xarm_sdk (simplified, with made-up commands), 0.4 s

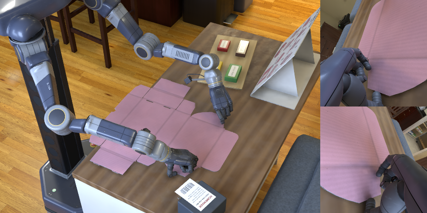R 695 -211 -1, 18 -3 -98, 66 75 9, 29, tips 14 16 107, 16 78 108, 6 44 74, -10 40 66, -21 39 60. L 703 106 -1, 18 2 -98, -62 78 -10, 29, tips 15 -16 107, 16 -77 107, 6 -44 75, -10 -40 66, -21 -39 59. Base. Camera 1186 -1169 1320, -38 63 -68, 88 48 -4
right.set_servo_cartesian([695.5, -211.5, -1.2, 174.5, 8.9, 137.9])
right.set_gripper_position(260)
right.move_thumb(14.3, 16.4, 107.0)
right.move_index(16.0, 77.6, 107.5)
right.move_middle(6.4, 43.8, 74.4)
right.move_ring(-9.9, 40.0, 66.2)
right.move_little(-21.5, 39.0, 59.9)
left.set_servo_cartesian([702.5, 105.8, -1.2, -174.3, 8.9, -140.3])
left.set_gripper_position(260)
left.move_thumb(14.6, -16.3, 106.7)
left.move_index(16.1, -77.4, 107.2)
left.move_middle(6.4, -43.9, 74.5)
left.move_ring(-9.7, -40.5, 66.1)
left.move_little(-21.4, -39.0, 59.2)
base.move(0.0, 0.0, 0.0)

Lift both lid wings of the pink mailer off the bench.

right.set_servo_cartesian([695.4, -206.8, -3.1, 174.4, 8.7, 137.9])
right.set_gripper_position(257)
right.move_thumb(17.5, 16.6, 106.0)
right.move_index(15.4, 77.0, 107.5)
right.move_middle(6.4, 43.8, 74.5)
right.move_ring(-9.8, 40.3, 65.8)
right.move_little(-20.8, 38.8, 59.3)
left.set_servo_cartesian([701.7, 101.5, -4.0, -174.1, 8.7, -140.3])
left.set_gripper_position(258)
left.move_thumb(17.8, -16.6, 106.9)
left.move_index(15.9, -77.5, 106.8)
left.move_middle(6.4, -44.0, 74.5)
left.move_ring(-9.7, -40.6, 66.1)
left.move_little(-21.2, -39.0, 59.1)
base.move(0.0, -0.1, 0.0)
